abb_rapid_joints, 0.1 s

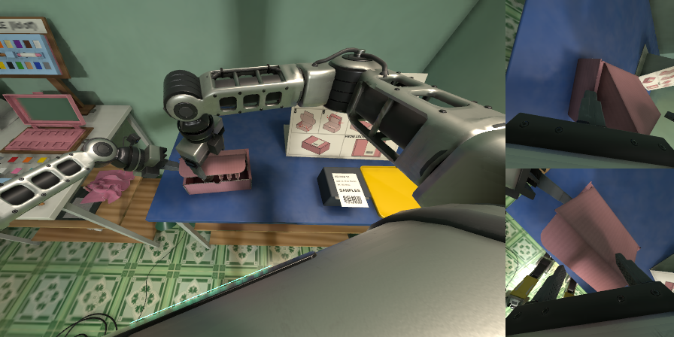R joints 79 16 -87 101 71 -93 38, 413 -10 948, 14 -4 -99, 71 -69 13, 90. L joints 57 41 -78 82 105 -48 13, 494 96 853, 10 -68 -73, -19 -73 65, 0. Torso joints 450. Base. Head -19 55. Camera 107 -24 1313, 54 -19 -82, -33 -95 0
T_ROB_R: MoveAbsJ [79.1,16.2,-87.3,101.0,71.3,-93.1,37.7], vmax, fine, tool0;
T_ROB_R: g_MoveTo 90.4;
T_ROB_L: MoveAbsJ [57.3,41.3,-78.3,81.7,104.7,-47.9,13.1], vmax, fine, tool0;
T_ROB_L: g_MoveTo 0.0;
Set_torso [450.3];
Set_base [0.0,0.0,0.0];
Set_head [-19.1,55.0];

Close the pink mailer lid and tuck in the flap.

T_ROB_R: MoveAbsJ [78.6,16.4,-89.1,103.5,67.3,-92.5,40.3], vmax, fine, tool0;
T_ROB_R: g_MoveTo 106.5;
T_ROB_L: MoveAbsJ [57.3,40.9,-78.8,81.1,103.9,-47.7,13.4], vmax, fine, tool0;
Set_base [-0.1,-0.1,0.0];
Set_head [-19.0,54.9];
